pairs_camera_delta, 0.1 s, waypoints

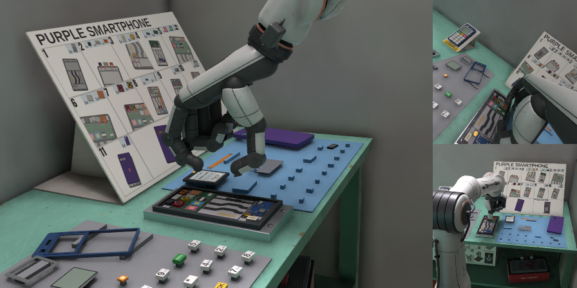R -2 43 773, 4 97 23, -92 -6 38, 27, tips 23 30 158, 24 94 156, 8 62 106, -14 57 94, -30 56 85. Base. Camera 1098, -5 -95 -30

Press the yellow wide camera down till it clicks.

position x=-3 y=+0 z=+1 rotation rx=-0.3 ry=+0.7 rz=+0.7 grip=-10 thumb thumb_x=+1 thumb_y=+9 thumb_z=-3 index index_x=+0 index_y=-8 index_z=+0 middle middle_x=+0 middle_y=+0 middle_z=-1 ring ring_x=+0 ring_y=+0 ring_z=-1 little little_x=+0 little_y=-1 little_z=+0 | base forward=+0 left=+0 turn_left=+0.0
